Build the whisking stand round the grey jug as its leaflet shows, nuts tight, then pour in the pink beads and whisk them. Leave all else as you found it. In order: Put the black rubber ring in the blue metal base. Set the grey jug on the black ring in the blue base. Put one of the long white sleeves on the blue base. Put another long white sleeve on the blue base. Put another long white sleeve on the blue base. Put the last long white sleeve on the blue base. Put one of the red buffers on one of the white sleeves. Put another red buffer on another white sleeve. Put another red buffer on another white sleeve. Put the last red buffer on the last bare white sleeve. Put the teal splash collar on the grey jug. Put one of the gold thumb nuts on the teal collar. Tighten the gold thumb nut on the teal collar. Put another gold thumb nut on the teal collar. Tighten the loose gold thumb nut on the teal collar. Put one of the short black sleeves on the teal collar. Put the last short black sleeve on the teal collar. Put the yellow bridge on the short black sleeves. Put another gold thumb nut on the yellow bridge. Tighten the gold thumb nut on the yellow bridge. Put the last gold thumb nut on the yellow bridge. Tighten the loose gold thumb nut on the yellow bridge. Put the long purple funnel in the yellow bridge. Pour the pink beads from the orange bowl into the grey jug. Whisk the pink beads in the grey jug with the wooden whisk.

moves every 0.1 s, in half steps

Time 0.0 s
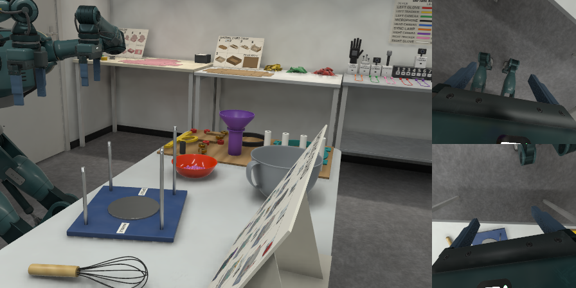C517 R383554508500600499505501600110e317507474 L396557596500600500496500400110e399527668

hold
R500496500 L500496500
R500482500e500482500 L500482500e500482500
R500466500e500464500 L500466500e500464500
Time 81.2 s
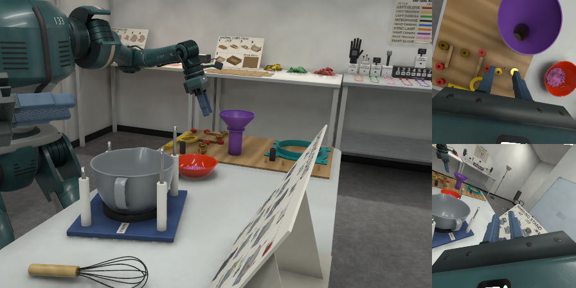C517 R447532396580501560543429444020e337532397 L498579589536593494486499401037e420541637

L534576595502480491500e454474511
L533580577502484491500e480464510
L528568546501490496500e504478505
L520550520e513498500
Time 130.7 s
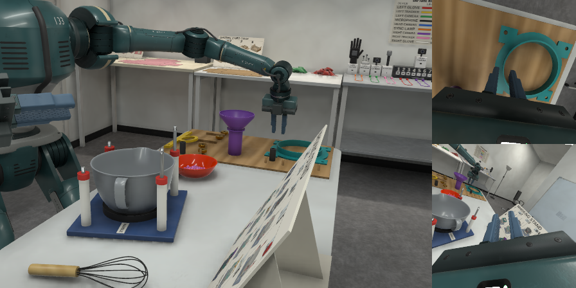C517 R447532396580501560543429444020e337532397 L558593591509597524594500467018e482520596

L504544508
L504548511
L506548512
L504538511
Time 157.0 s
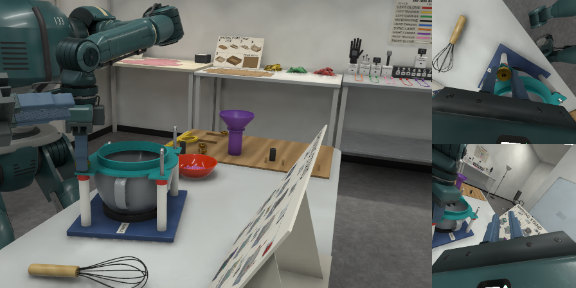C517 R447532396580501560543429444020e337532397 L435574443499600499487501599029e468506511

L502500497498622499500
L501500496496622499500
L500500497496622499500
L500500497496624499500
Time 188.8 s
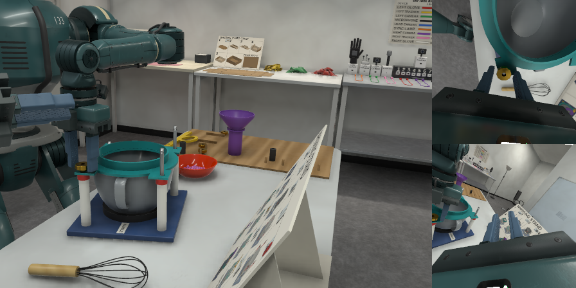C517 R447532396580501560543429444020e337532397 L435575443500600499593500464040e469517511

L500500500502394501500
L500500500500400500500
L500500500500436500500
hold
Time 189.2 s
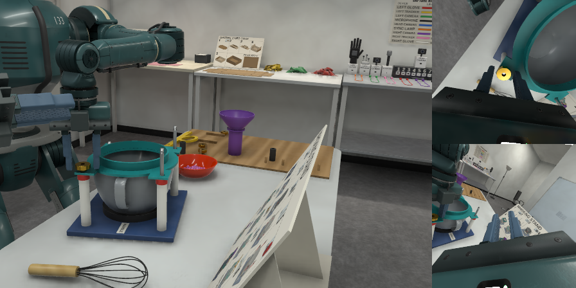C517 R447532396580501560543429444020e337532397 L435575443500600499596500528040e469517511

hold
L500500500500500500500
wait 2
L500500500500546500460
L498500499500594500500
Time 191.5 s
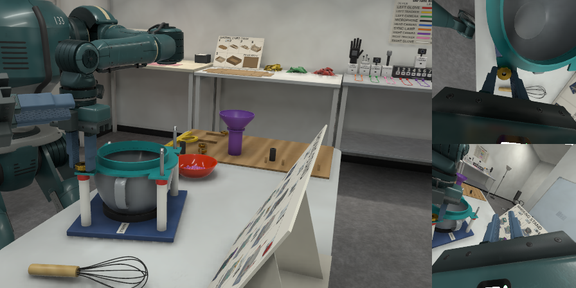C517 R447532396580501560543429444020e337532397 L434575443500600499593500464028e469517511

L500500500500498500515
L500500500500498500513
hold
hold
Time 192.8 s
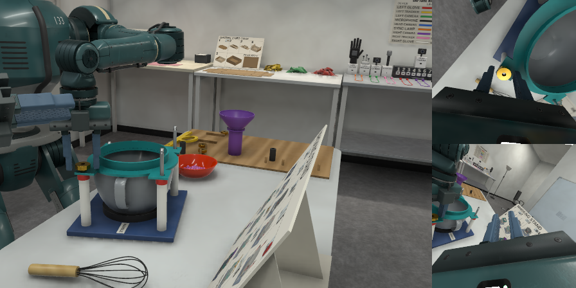C517 R447532396580501560543429444020e337532397 L435575443500600499595500531040e469517511

hold
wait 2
L500500500500548500460
L500500500500594500500
L498500499500614500500
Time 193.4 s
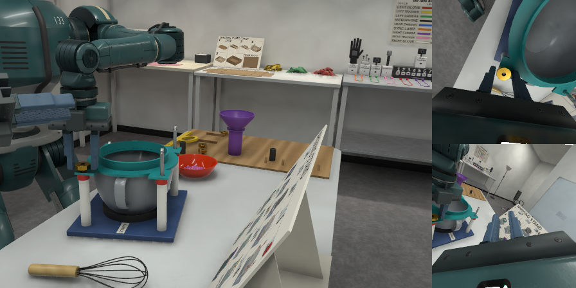C517 R447532396580501560543429444020e337532397 L435575443500600499600500498030e469517511

L498500499500614500500
L500500500498616499500
L500500500500466500500
hold
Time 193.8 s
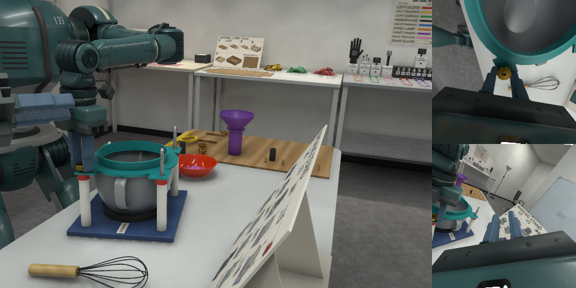C517 R447532396580501560543429444020e337532397 L434575443500600499586500449029e469517511

hold
hold
hold
L500500500500514500500
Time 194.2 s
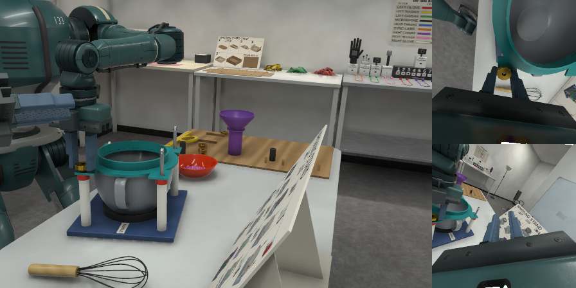C517 R447532396580501560543429444020e337532397 L434575443500600499596500472028e469517511

L500500500500528500500
L500500500500538500500
L500500500500538500500
L500500500500496500500
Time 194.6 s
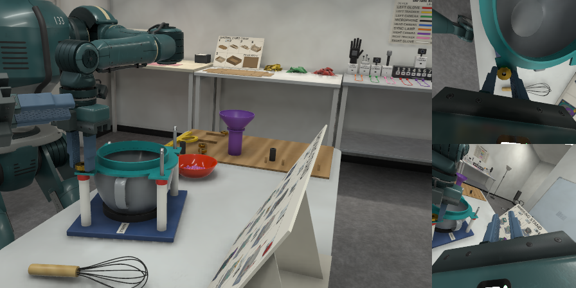C517 R447532396580501560543429444020e337532397 L434575443500600499588500453028e469517511

hold
hold
hold
hold
L500500500500496500515
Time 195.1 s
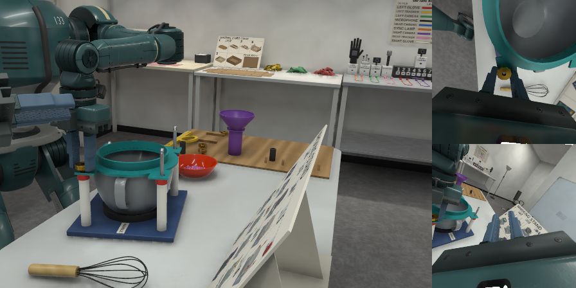C517 R447532396580501560543429444020e337532397 L434575443500600499591500459028e469517511

L500500500500498500513
L500500500500498500500
hold
hold
hold
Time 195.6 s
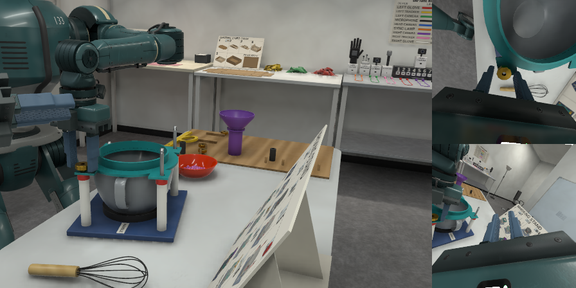C517 R447532396580501560543429444020e337532397 L434575443500600499592500460041e469517511

L502500501500460500500
L502500501502420501500
L502500501502404501503
L500500500500410500500
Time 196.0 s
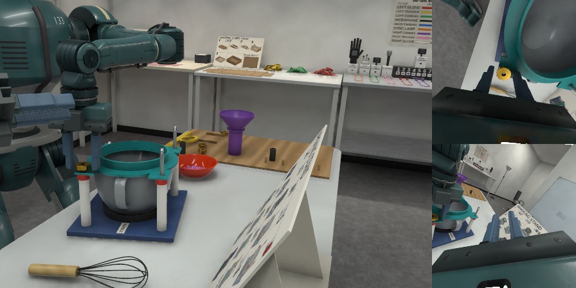C517 R447532396580501560543429444020e337532397 L435575443499600499600501505043e469517511

L500500500500442500497
L500500500
L500500500500496500500
hold
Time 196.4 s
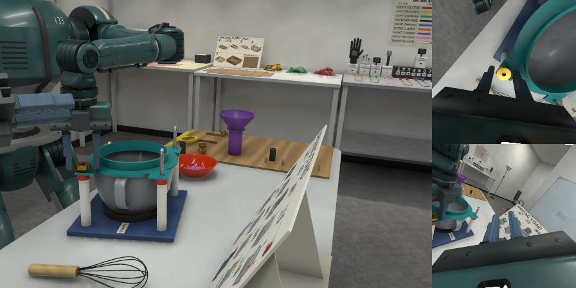C517 R447532396580501560543429444020e337532397 L435575443500600499595501530040e469517511

hold
hold
L500500500500546500460
L500500500500594500500
L500500500500614500500
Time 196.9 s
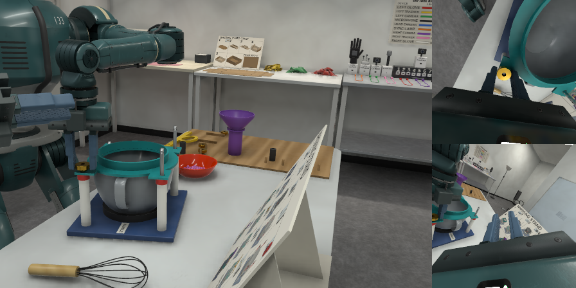C517 R447532396580501560543429444020e337532397 L435575443500600499600500499029e469517511

L500500500498616499500
L500500500500468500500
hold
hold
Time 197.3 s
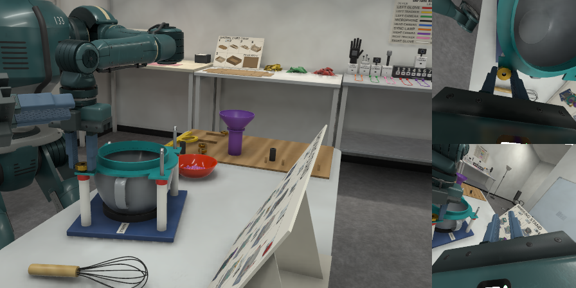C517 R447532396580501560543429444020e337532397 L435575443500600499599500487028e469517511

hold
hold
L500500500500514500500
L500500500500528500500
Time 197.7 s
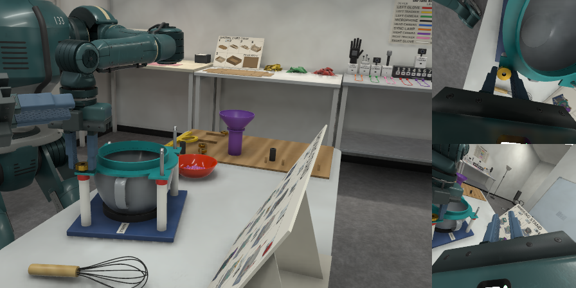C517 R447532396580501560543429444020e337532397 L435575443500600499599500489028e469517511

L500500500500536500500
L500500500500536500500
L500500500500528500500
L500500500500520500500
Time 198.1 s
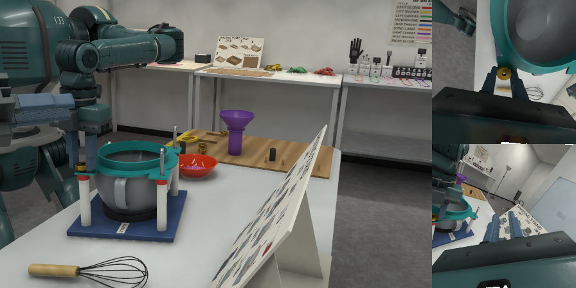C517 R447532396580501560543429444020e337532397 L435575443500600499595500467028e469517511

L500500500500498500500
hold
hold
hold
hold
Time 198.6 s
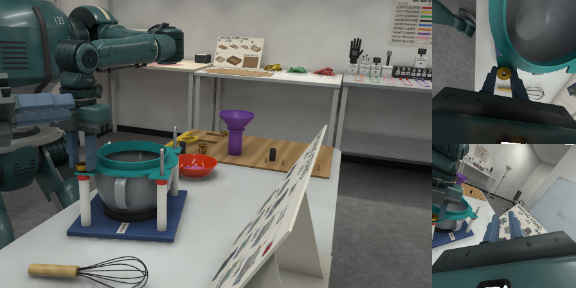C517 R447532396580501560543429444020e337532397 L435575443500600499594500467028e469517511

L500500500500498500514
L500500500500498500513
hold
hold
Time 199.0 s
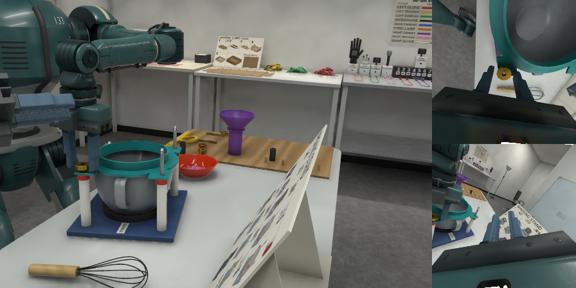C517 R447532396580501560543429444020e337532397 L435575443500600499595500468041e469517511

hold
hold
L500500500500466500500
L500500500500430500503
L500500500500414500500
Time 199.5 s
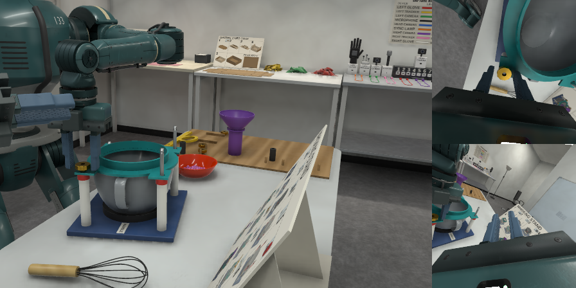C517 R447532396580501560543429444020e337532397 L434575443500600499600500500044e469517511

L502500501500420500500
L502500501500450500496
L500500500500482500500
hold
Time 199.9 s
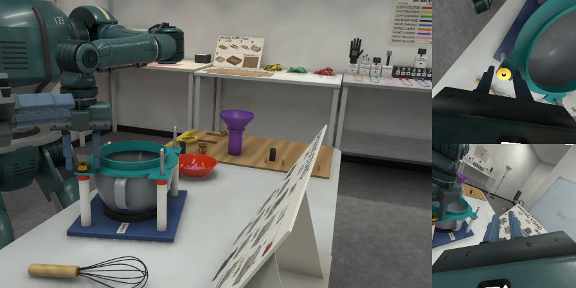C517 R447532396580501560543429444020e337532397 L435575443500600499596500530040e469517511

L500500500500500500500
L500500500
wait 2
L500500500500546500460
L500500500500592500500
L500500500500612500500
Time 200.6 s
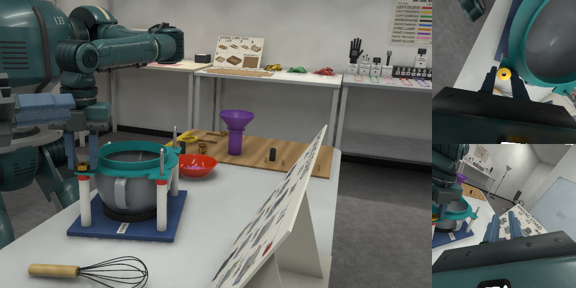C517 R447532396580501560543429444020e337532397 L435575443500600499600500498029e469517511

L500502500498616499500
L500500500500486500500
hold
hold
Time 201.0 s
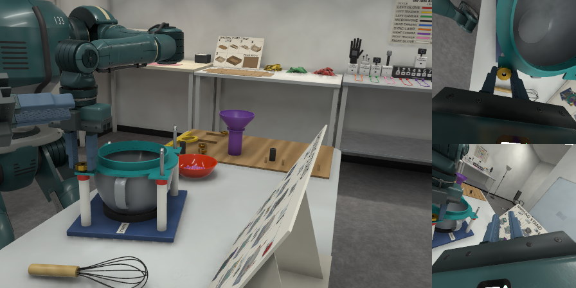C517 R447532396580501560543429444020e337532397 L435575443500600499598500482028e469517511

hold
hold
L500500500500514500500
L500500500500528500500
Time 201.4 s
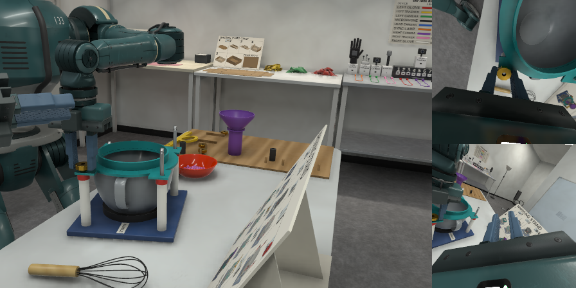C517 R447532396580501560543429444020e337532397 L435575443500600499598500482028e469517511

L500500500500536500500
L500500500500536500500
L500500500500530500500
L500500500500520500500
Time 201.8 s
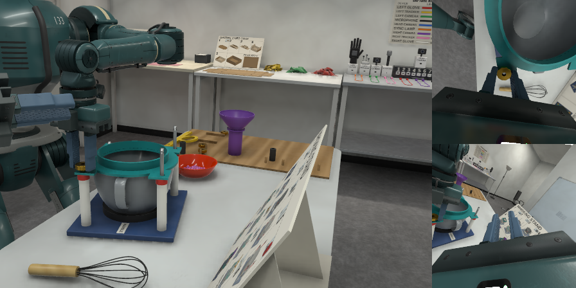C517 R447532396580501560543429444020e337532397 L434575443500600499592500460028e469517511

L500500500500492500500
hold
hold
hold
hold
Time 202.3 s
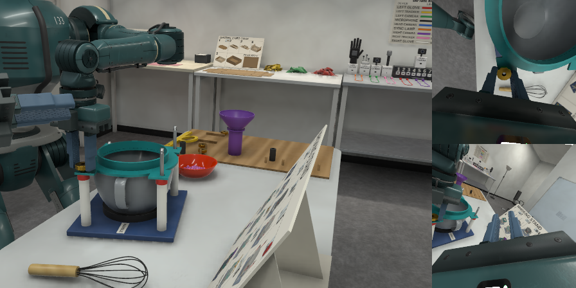C517 R447532396580501560543429444020e337532397 L434575443500600499593500462028e469517511

L500500500500498500515
L500500500500498500513
hold
hold
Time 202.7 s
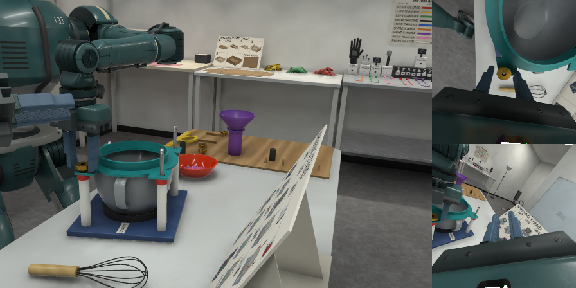C517 R447532396580501560543429444020e337532397 L434575443500600499593500463041e469517511

hold
hold
L500500500500462500500
L502500501502424501500
L502500501502408501503
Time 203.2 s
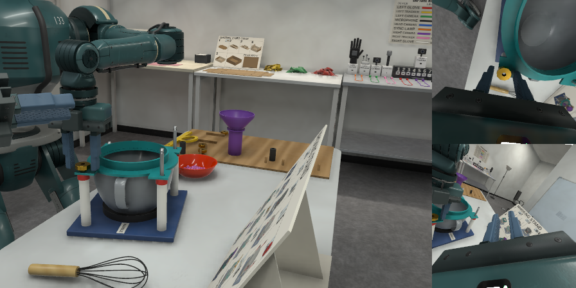C517 R447532396580501560543429444020e337532397 L435575443500600499600500497041e469517511

L500500500500414500500
L500500500500444500496
hold
hold
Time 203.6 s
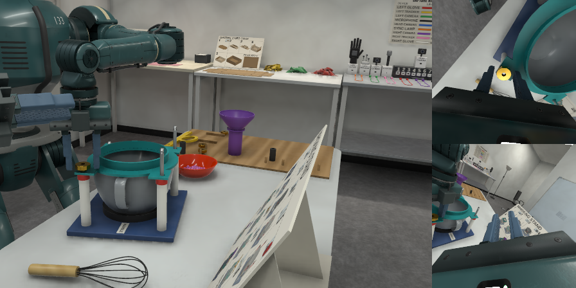C517 R447532396580501560543429444020e337532397 L435575443500600499595501530040e469517511

hold
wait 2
L500502500500546500460
L498502499498592499500
L498500499498612499500
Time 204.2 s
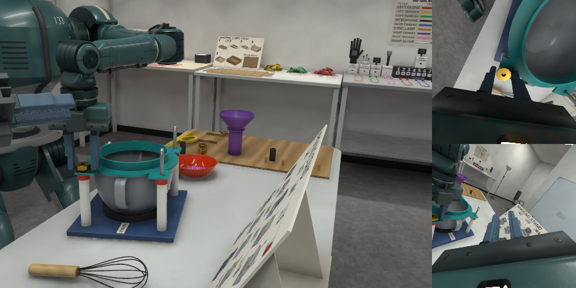C517 R447532396580501560543429444020e337532397 L435575443500600499600500508033e469517511

L500500500498614499500
L500500500500500500500
hold
hold
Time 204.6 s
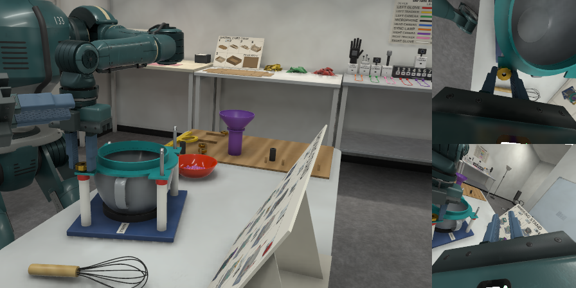C517 R447532396580501560543429444020e337532397 L435575443500600499597500477028e469517511

hold
hold
L500500500500502500500
L500500500500514500500
L500500500500528500500
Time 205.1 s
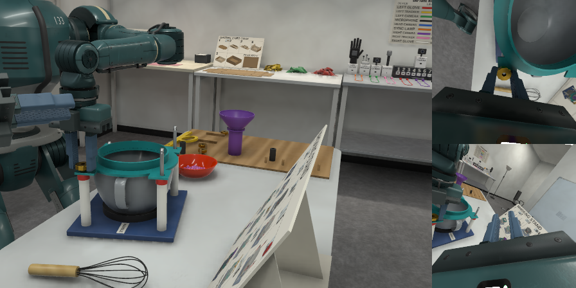C517 R447532396580501560543429444020e337532397 L435575443500600499596500472028e469517511

L500500500500536500500
L500500500500536500500
L500500500500528500500
L500500500500494500500
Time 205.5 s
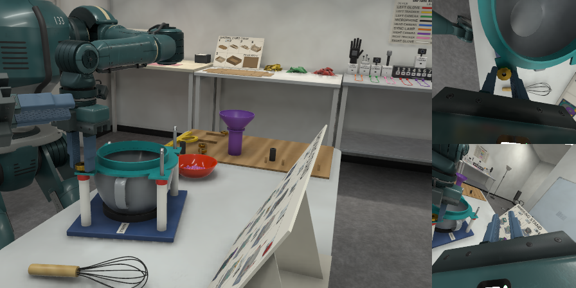C517 R447532396580501560543429444020e337532397 L434575443500600499589499454028e469517511

hold
hold
hold
hold
L500500500500498500514
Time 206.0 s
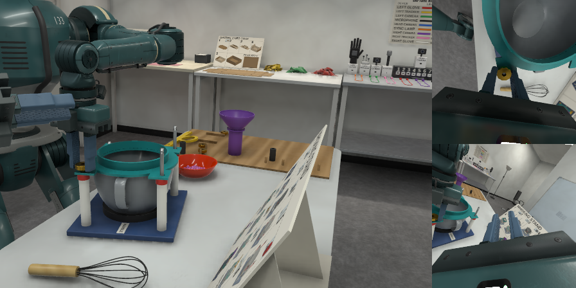C517 R447532396580501560543429444020e337532397 L434575443500600499591499459029e469517511

L500500500500498500513
hold
hold
hold
hold
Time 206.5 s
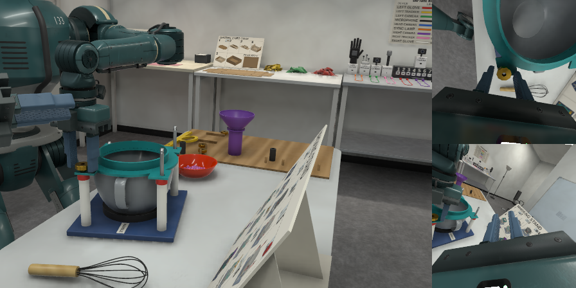C517 R447532396580501560543429444020e337532397 L434575443500600499592499460041e469517511

L500500500500460500500
L500500500502420501503
L500500500502402501500
L500500500500410500496
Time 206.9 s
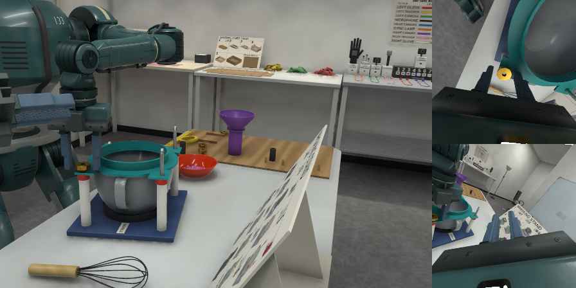C517 R447532396580501560543429444020e337532397 L434575443500600499599500513044e469517511

L500500500500442500500
hold
hold
hold
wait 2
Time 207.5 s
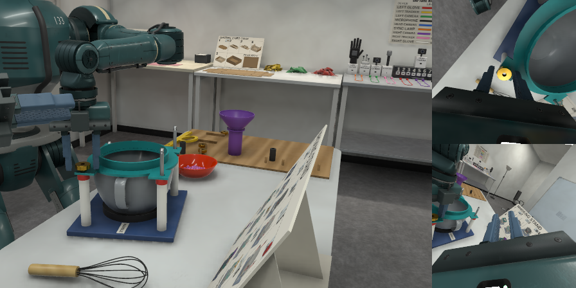C517 R447532396580501560543429444020e337532397 L435575443500600499595500530040e469517511

L500500500500546500460
L500500500498592499500
L500500500498612499500
L499500502500614500500
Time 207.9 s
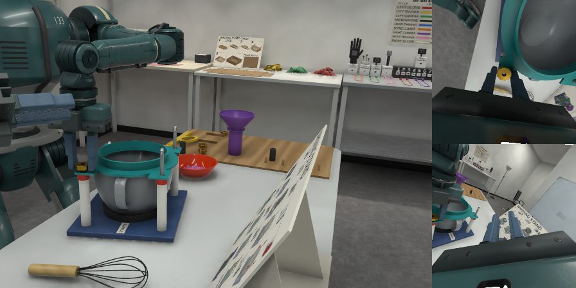C517 R447532396580501560543429444020e337532397 L435575443500600499598500478030e469517511

L500500500500496500500
hold
hold
hold
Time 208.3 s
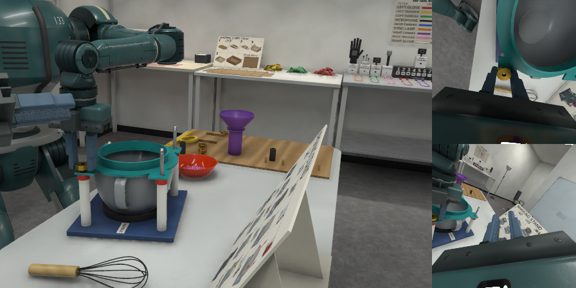C517 R447532396580501560543429444020e337532397 L435575443500600499598500480028e469517511

hold
L500500500500514500500
L500500500500528500500
L500500500500536500500
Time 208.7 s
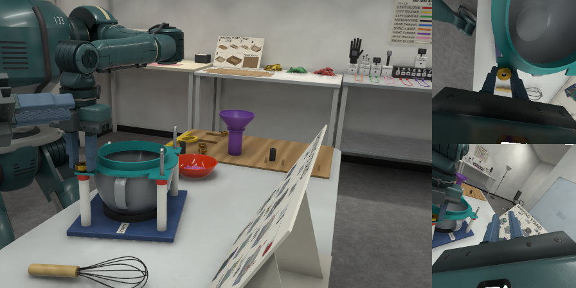C517 R447532396580501560543429444020e337532397 L435575443500600499595499468028e469517511

L500500500500536500500
L500500500500528500500
L500500500500494500500
hold
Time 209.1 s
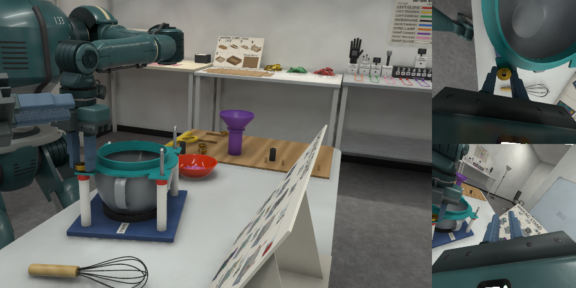C517 R447532396580501560543429444020e337532397 L434575443500600499592499460028e469517511

hold
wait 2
L500500500500498500514
L500500500500498500513
hold
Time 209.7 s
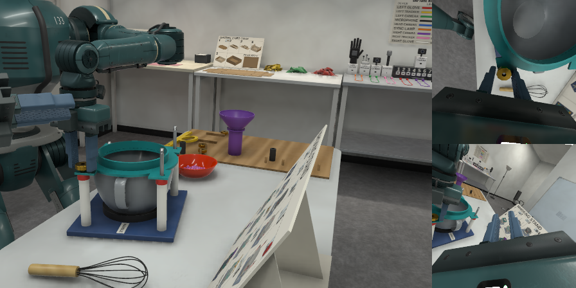C517 R447532396580501560543429444020e337532397 L435575443500600499592499461039e469517511

hold
hold
hold
L500500500500462500500
L500500500502424501500
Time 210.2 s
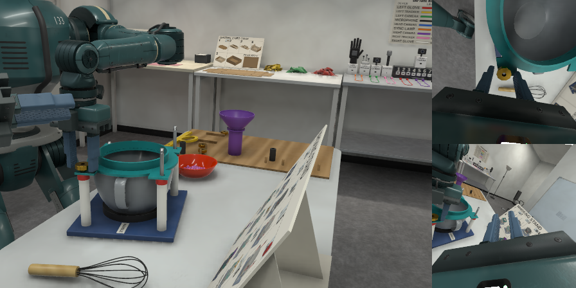C517 R447532396580501560543429444020e337532397 L435575443500600499596500471041e469517511

L500500500502406501503
L500500500502412501500
L500500500500442500496
hold
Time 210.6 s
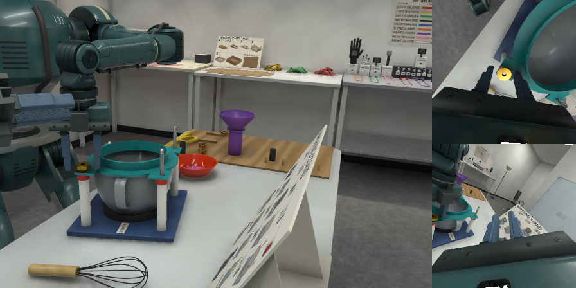C517 R447532396580501560543429444020e337532397 L434575443500600499596501528040e469517511

hold
hold
hold
hold
L500500500500546500460
